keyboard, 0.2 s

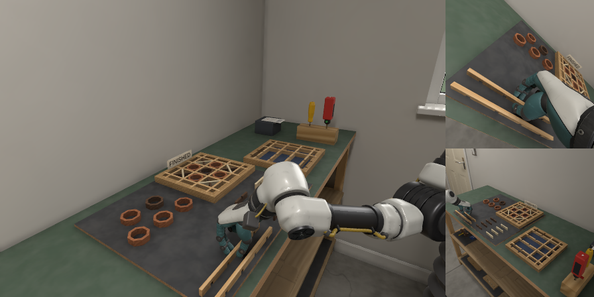R 16 440 480, -1 100 0, -83 -1 56, 13, tips 15 33 124, 23 61 126, 6 61 125, -10 40 66, -21 39 59. Base. Camera 469, -1 36 93, 100 2 0

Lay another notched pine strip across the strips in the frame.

> x6 thumb 0 6 1 index -2 -3 0 middle 0 -4 1
